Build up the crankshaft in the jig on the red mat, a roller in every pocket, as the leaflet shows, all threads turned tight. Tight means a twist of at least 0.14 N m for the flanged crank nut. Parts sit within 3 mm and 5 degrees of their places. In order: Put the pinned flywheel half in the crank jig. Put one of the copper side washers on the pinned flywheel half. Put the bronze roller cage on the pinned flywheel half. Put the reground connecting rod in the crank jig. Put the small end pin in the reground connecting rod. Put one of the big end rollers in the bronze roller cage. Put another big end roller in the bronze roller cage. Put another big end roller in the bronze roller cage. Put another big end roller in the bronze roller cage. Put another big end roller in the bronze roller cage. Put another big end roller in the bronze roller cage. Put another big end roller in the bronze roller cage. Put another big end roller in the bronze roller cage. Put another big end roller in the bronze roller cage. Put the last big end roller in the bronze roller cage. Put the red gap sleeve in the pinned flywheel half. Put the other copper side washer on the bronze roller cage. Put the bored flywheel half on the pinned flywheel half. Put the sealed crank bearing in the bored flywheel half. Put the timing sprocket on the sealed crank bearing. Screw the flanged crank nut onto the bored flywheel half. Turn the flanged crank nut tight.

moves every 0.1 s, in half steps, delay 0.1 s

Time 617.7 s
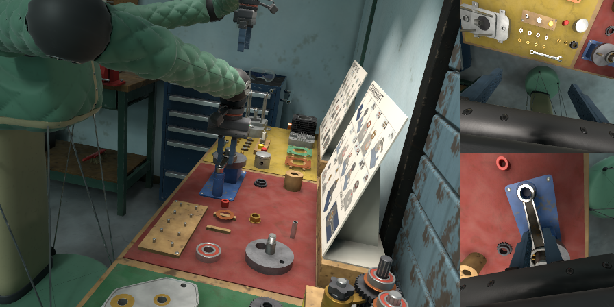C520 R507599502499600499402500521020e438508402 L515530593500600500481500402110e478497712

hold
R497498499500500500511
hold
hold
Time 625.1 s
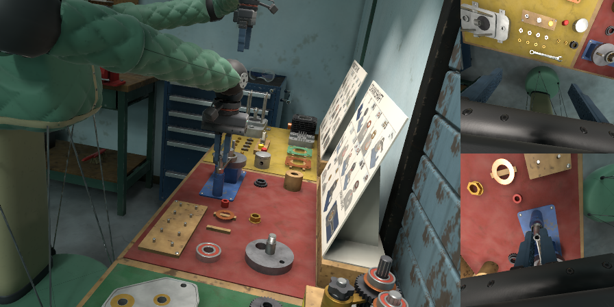C520 R504592487500600500402500521011e425507392 L515530593500600500481500402110e478497712

R498508501
R498508501
R497508499
R496510500
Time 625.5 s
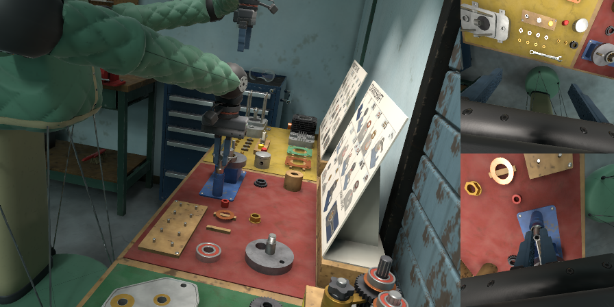C520 R504594487500600500402500521011e425507393 L515529593500600500481500402110e478498712

hold
R498502501
hold
hold
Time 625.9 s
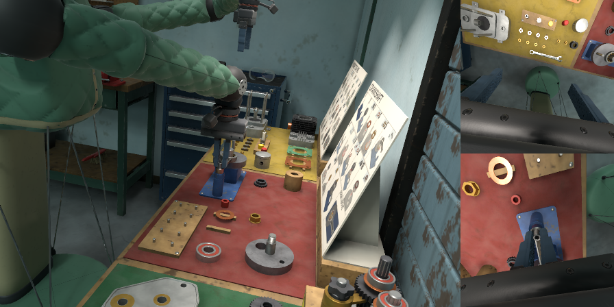C520 R504595487500600500402500521011e425507393 L515529593500600500481500402110e478498712

hold
R498498501500500500511
hold
hold
hold
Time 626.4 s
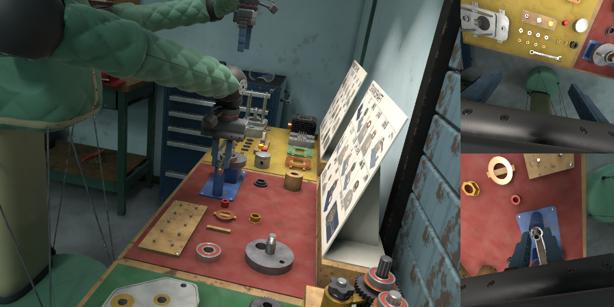C520 R504596487500600500402500521022e425507393 L515529593500600500481500402110e478498712

R497484499
R495464498
R490452491
R480458482
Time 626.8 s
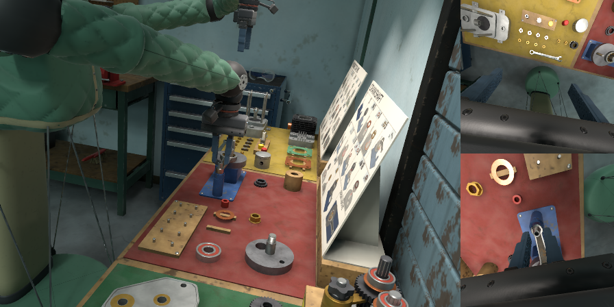C520 R503590486500600500402500521022e423506392 L515530593500600500481500402110e478498712

R467478468500500500494
R452510451e448510469
R441538440e441522468
R437554437e436532466
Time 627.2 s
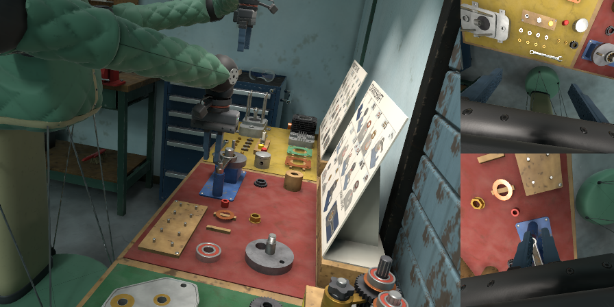C520 R494591477500600500402500521016e412507385 L515529593500600500481500402110e478498712

R441558442e440538469
R449554450e449532476
R459548458
R467542466
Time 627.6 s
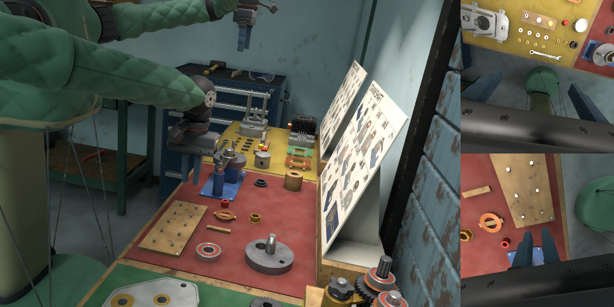C520 R484603465500600500402500521016e398513379 L515529593500600500481500402110e478497712

R476534479
R485526489
R493516494
hold
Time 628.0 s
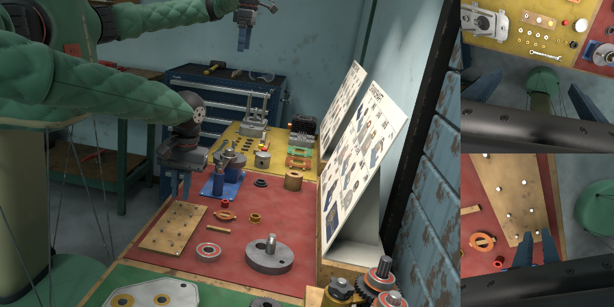C520 R481609462500600500402500521016e395516378 L515529593500600500481500402110e478497712

R498498501
hold
hold
R499506503
R499516503
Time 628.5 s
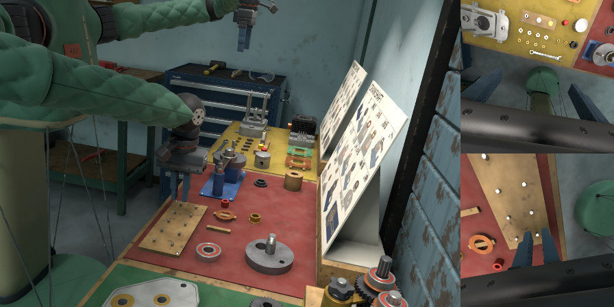C520 R481610462500600500402500521016e395517378 L515529593500600500481500402110e478497712

R499520503
R499516503
R499508503
R498502501500500500484
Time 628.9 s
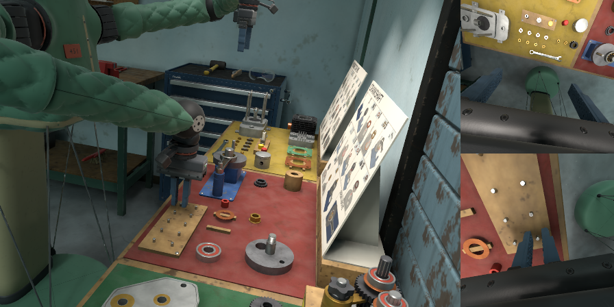C520 R481614462500600500402500521016e396518378 L515530593500600500481500402110e478497712

hold
R498498501
hold
R499494503
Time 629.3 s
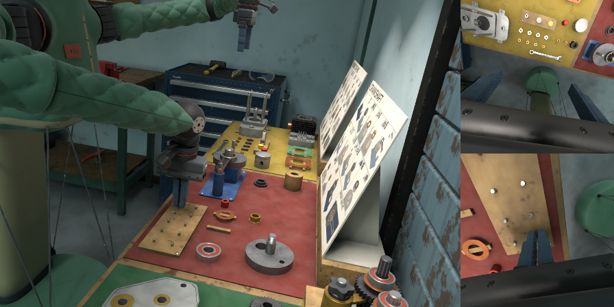C520 R481614462500600500402500521005e396518378 L515529593500600500481500402110e478497712

R502478510499502498500e515488505
R508458520499506498500e523480508
R522442547500516500500e554476521
R537434574501526502500e579472530
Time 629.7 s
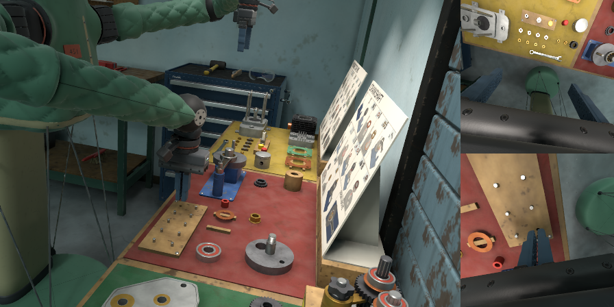C520 R483607466500600500404500526004e400515379 L515529593500600500481500402110e478498712

R546434591500534500500e600468543
R549438599500540500500e606470552
R549438599500544500500e603470555
R549440599500544500500e603470561
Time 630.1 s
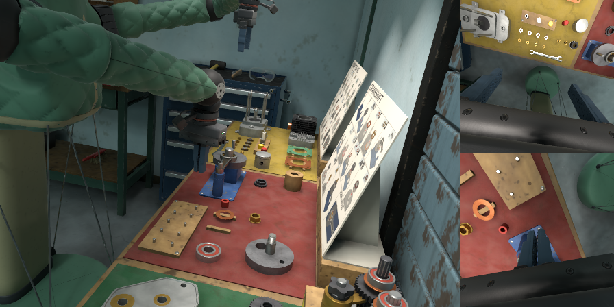C520 R493595486500600500414500552004e419508389 L515530593500600500481500402110e478498712

R543446588500538500500e588472557
R537454580500530500500e579478556
R533464569499524498500e569484552
R527476556499518498500e557490544
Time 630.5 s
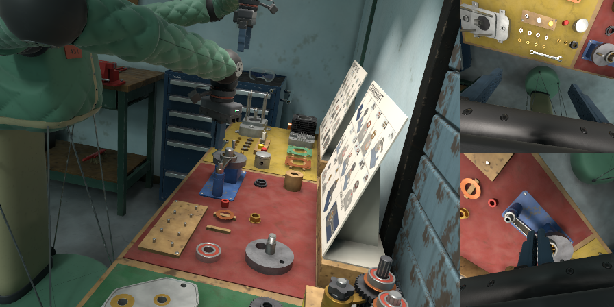C520 R502585503499600499429500570004e434502400 L515529593500600500481500402110e478498712

R520488539502512499500e542498533
R513498525502506499500
R504502509
hold
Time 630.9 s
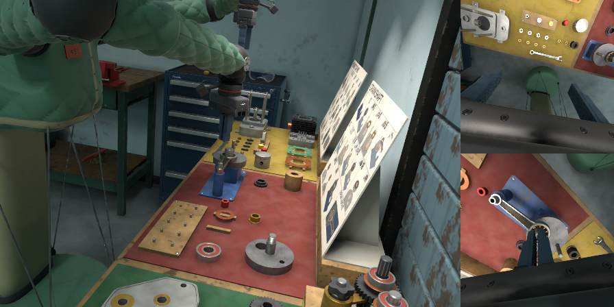C520 R505585509500600500433500574004e440501405 L515530594500600500481500402110e478498712

R497498499
hold
R497498499500502500500
hold
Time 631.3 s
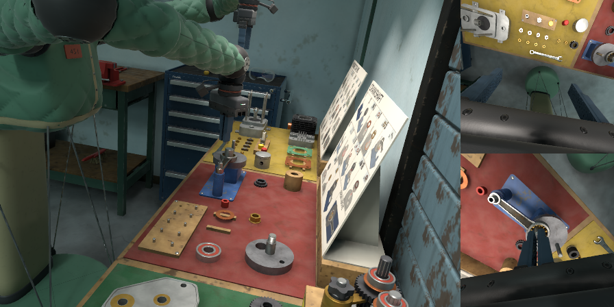C520 R505585509500600500433500574004e440501405 L515529594500600500481500402110e478498712

R497508499500500500500
R495526498
R497538497
R497540499
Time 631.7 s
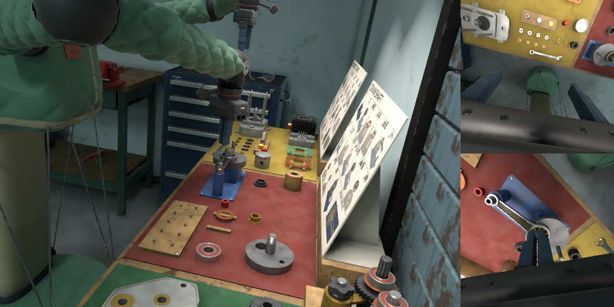C520 R505590509500600500433500574004e440504405 L515530594500600500481500402110e478498712

R498530501
R497518499
R497508499
R497508499
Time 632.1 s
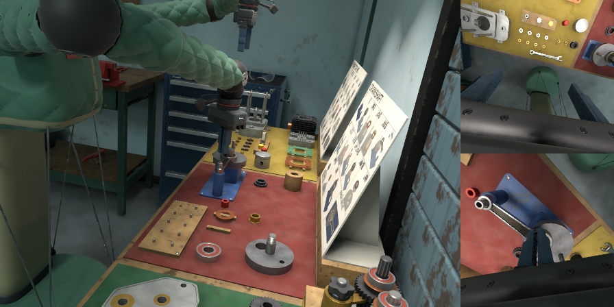C520 R505595509500600500433500574004e441506405 L515530593500600500481500402110e478498712

R497506499
hold
hold
hold
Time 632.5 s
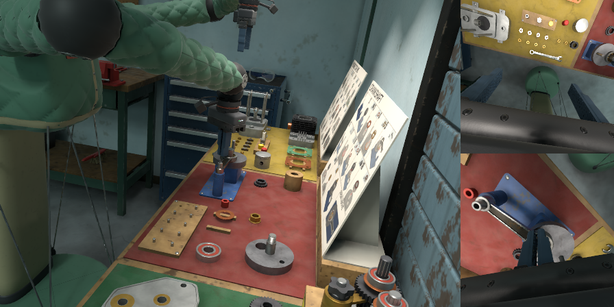C520 R505596509500600500433500574004e441507405 L515530594500600500481500402110e478498712

hold
hold
hold
R497498497
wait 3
R497498499500500500512
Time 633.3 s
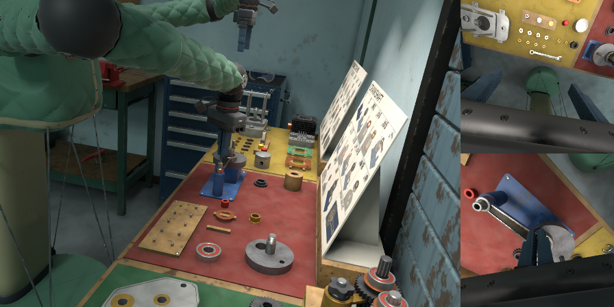C520 R505596509500600500433500574004e441507405 L515530594500600500481500402110e478498712

hold
hold
hold
R498486494
R495468489
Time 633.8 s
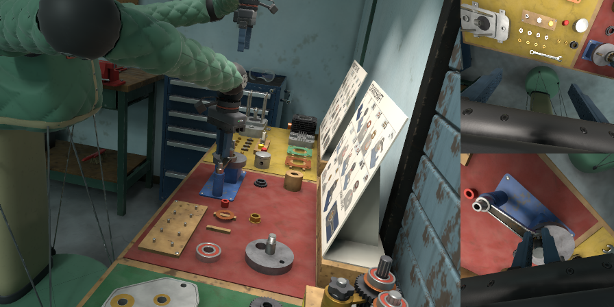C520 R505596509500600500433500574016e441507404 L515530594500600500481500402110e478498712

R490460470e479486485
R480462441e453486465
R472472410e429496449
R466488391e415510442
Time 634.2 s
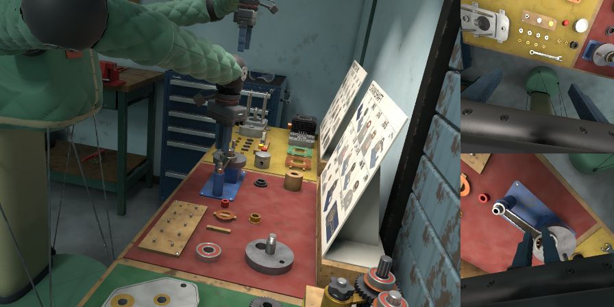C520 R503589500500600500433500574016e431503397 L515530594500600500481500402110e478497712

R466500382e412518443
R468512390e420520453
R470528400
R474546416
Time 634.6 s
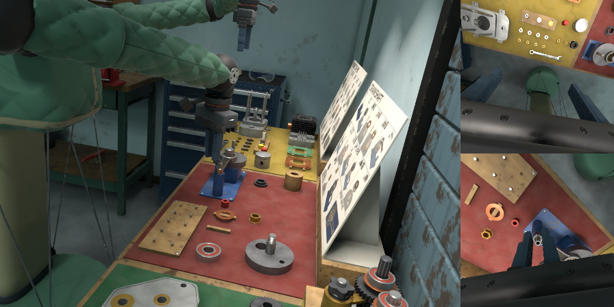C520 R497589480500600500433500574016e415506387 L515529593500600500481500402110e478497712

R480560435
R485570454
R490572472e504528500
R495564487
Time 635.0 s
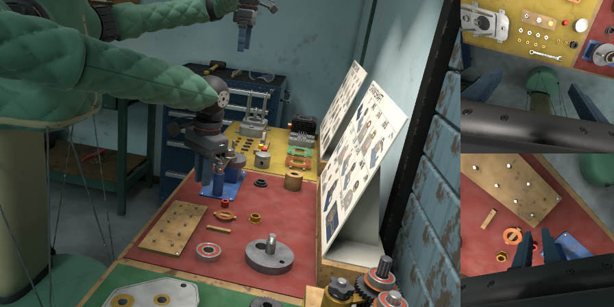C520 R493603464500600500433500574016e404514381 L515529593500600500481500402110e478498712

R496550495
R496536500
R498520501
R499508503
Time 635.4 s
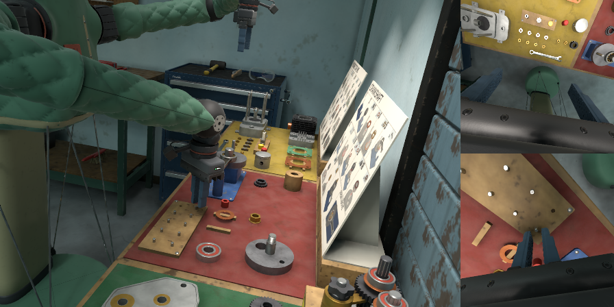C520 R492613463500600500433500574016e405517381 L515530593500600500481500402110e478497712

hold
hold
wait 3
R499496503
R500496504
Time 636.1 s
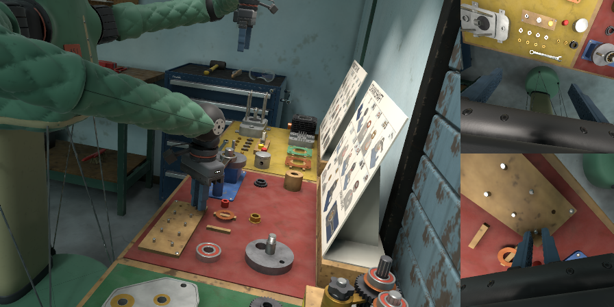C520 R493614463500600500433500574016e405517381 L515529593500600500481500402110e478497712

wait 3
R498496501
R498496501500500500484
hold
hold
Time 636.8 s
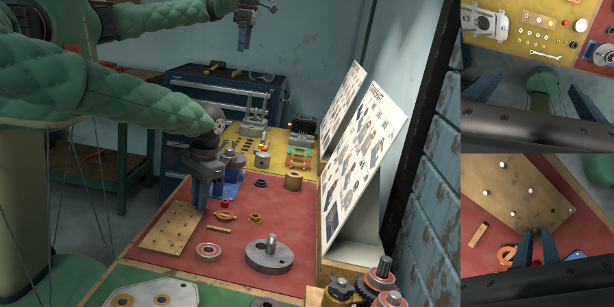C520 R493614463500600500433500574008e405517381 L515529593500600500481500402110e478497712

hold
R499494503
R499470503
R500442506
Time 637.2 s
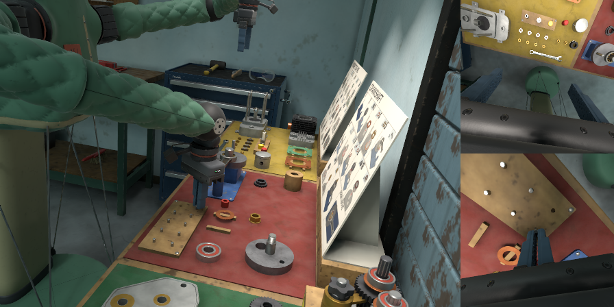C520 R493612463500600500433500574005e405517381 L515530593500600500481500402110e478497712

R505416517e515468509
R510408530e528460516
R519408553
R526422574
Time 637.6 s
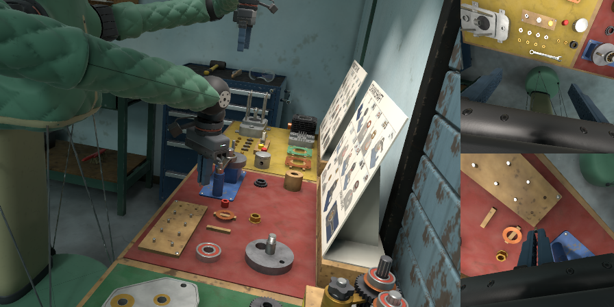C520 R495595469500600500433500574005e408509383 L515529593500600500481500402110e478498712

R535440591
R540456602e602470559
R543470610
R545474615
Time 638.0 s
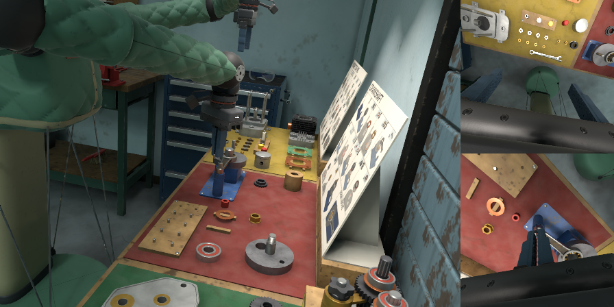C520 R504585490500600500433500574005e426503394 L515530593500600500481500402110e478498712

R540482607
R534488594e587492570
R528492579
R524496564
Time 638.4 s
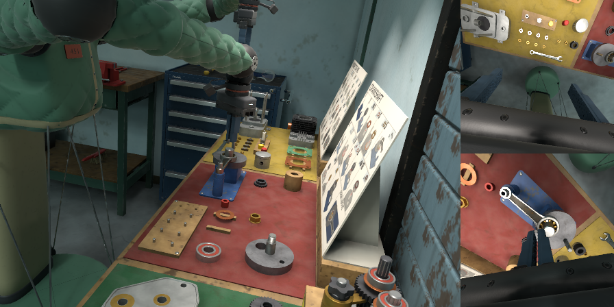C520 R511583510499600500433500574005e443500407 L515530594500600500481500402110e478497712

R514506544
R508510525
R502506510
hold
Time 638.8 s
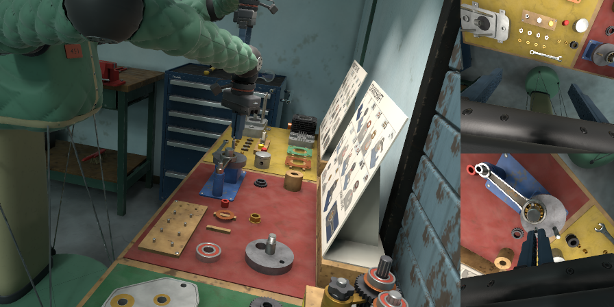C520 R514585517500600500433500574005e448501412 L515530594500600500481500402110e478497712

R497498499
hold
hold
hold
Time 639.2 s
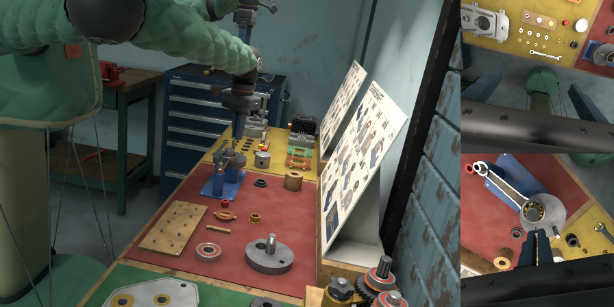C520 R514585517500600500433500574005e448501413 L515529594500600500481500402110e478497712

R497498497
R496498495
hold
hold
hold
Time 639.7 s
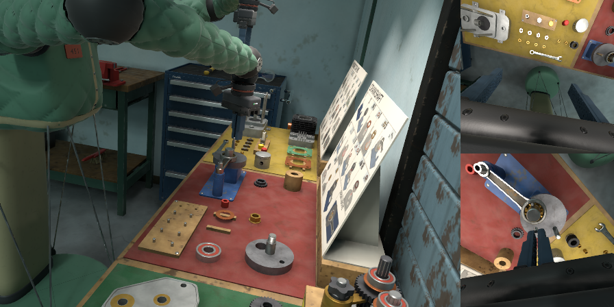C520 R514585517500600500433500574005e448501412 L515530594500600500481500402110e478497712

hold
R499500498
R502504499
R502508499
R500510500
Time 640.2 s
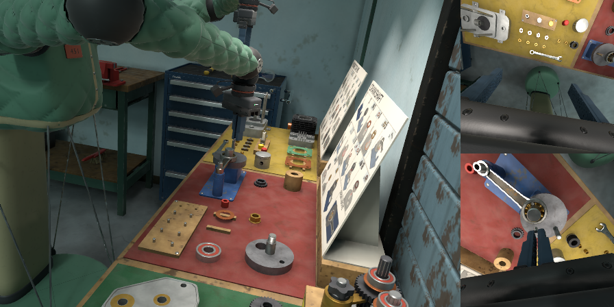C520 R514586517500600500433500574005e449502413 L515530594500600500481500402110e478497712

R497510499
R497510499
R497508499
R497508499
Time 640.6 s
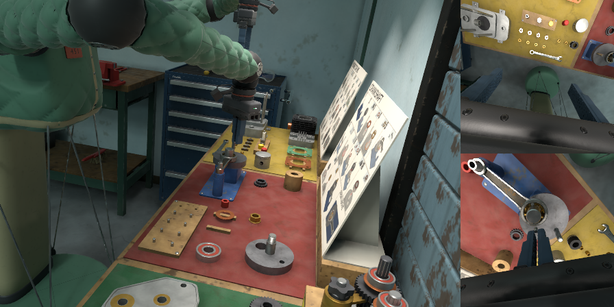C520 R514588517500600500433500574005e449503413 L515530594500600500481500402110e478497712

R497508497
R497510497
R497510497
R497510497
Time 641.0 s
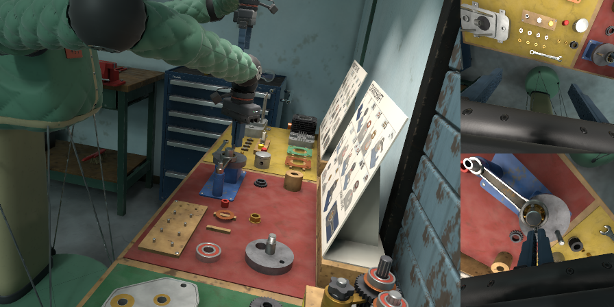C520 R514591517500600500433500574005e449504413 L515530594500600500481500402110e478497712

R497508499
R497508499
R497510499e510508509
R497510497
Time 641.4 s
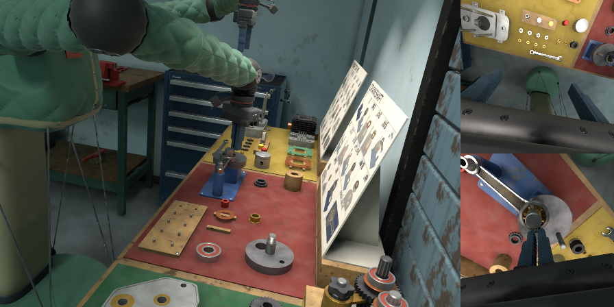C520 R514594517500600500433500574005e450505413 L515530594500600500481500402110e478497712

R497510499
R497508499
R497504499
hold
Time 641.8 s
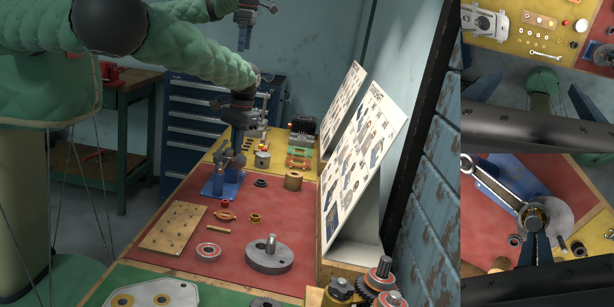C520 R514596517500600500433500574005e450506413 L515530594500600500481500402110e478497712

hold
R497498499500500500511
hold
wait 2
R497492499
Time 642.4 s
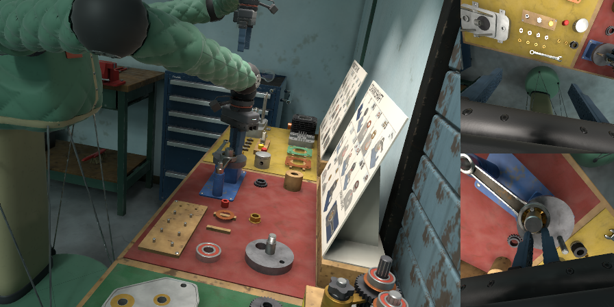C520 R514596517500600500433500574016e450506413 L515530594500600500481500402110e478497712

R497472497
R494450492
R484440476500496500500
R472444458500490500500
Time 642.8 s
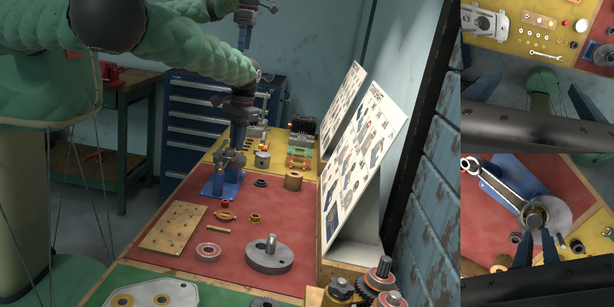C520 R514589516500600500433500574016e447503411 L515530594500600500481500402110e478497712

R461464432500484500500e447492455
R452488414500480500500e431500442
R445510404500476500500
R441524399500474500500
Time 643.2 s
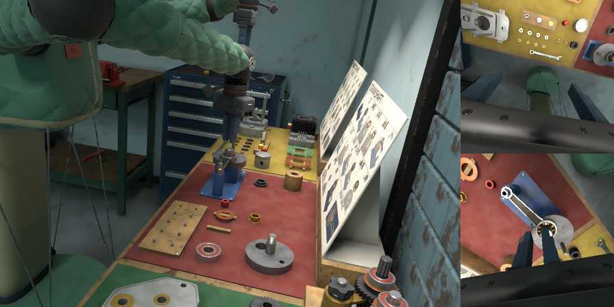C520 R506584501500600500424500565016e432502398 L515530593500600500481500402110e478497712

R442532396500472500500
R440534397500470500500e411528446
R440534397498468501500
R442532401498470501500
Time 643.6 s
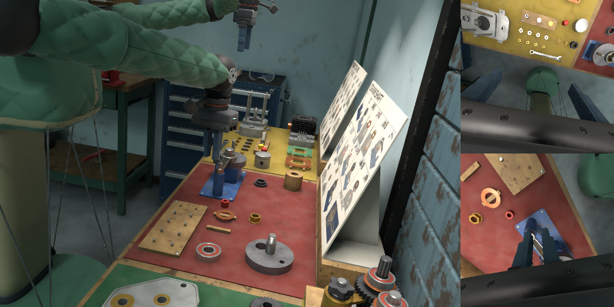C520 R496590482500600500414500551016e416507388 L515529593500600500481500402110e478498712

R443540404499472503500
R447544407500474500500e413532467
R455548423500478500500e432526476
R463554437500482500500e450524484
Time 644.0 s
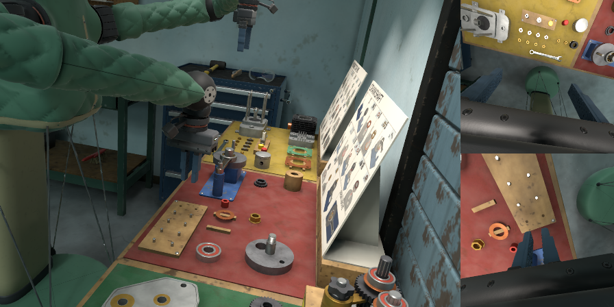C520 R483600459500600500404500529016e390514376 L515529593500600500481500402110e478498712

R476554462498488501500
R485552478498492501500
R495540493
R497528499
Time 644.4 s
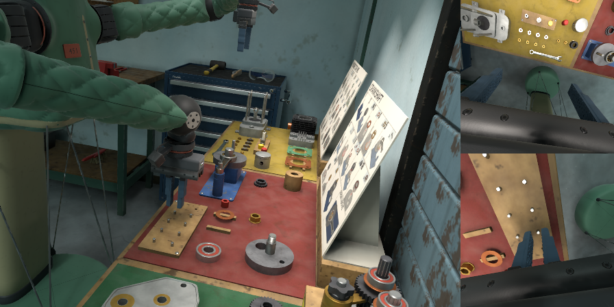C520 R479611452500600500402500521016e386518375 L515529593500600500481500402110e478497712

hold
hold
R499496503
hold
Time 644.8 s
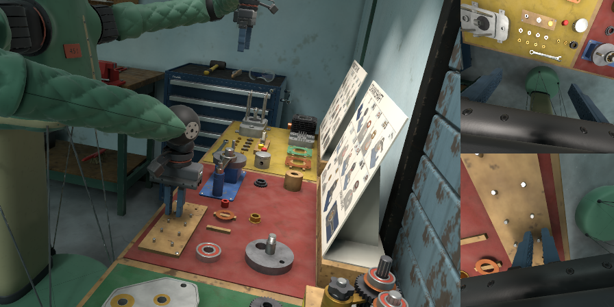C520 R479614451500600500402500521016e386519375 L515529593500600500481500402110e478497712

hold
hold
R499496503
R500496504
hold
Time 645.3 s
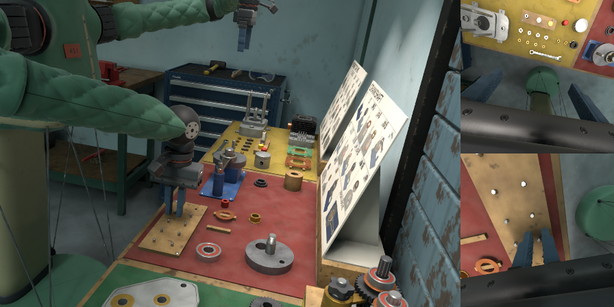C520 R479614452500600500402500522016e387519375 L515529593500600500481500402110e478497712

hold
hold
R497498503500500500484
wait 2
R498496501
hold
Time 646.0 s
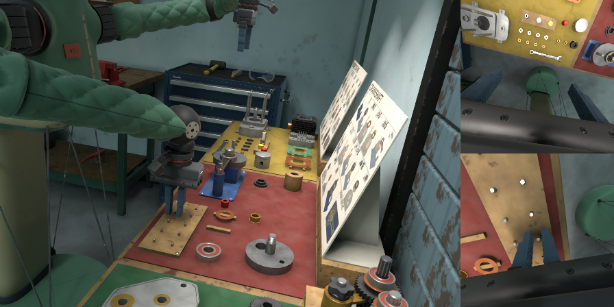C520 R479614452500600500402500522016e387519375 L515529593500600500481500402110e478497712

hold
hold
hold
R500484504
R502460506
